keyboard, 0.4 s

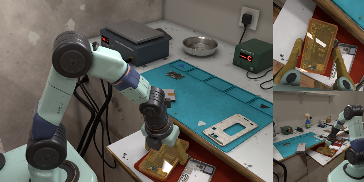R 76 564 602, 20 93 30, 84 -1 -54, 91. Camera 1283, 0 52 85, 100 1 0

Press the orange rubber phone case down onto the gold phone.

> a1 r13 w1 z5
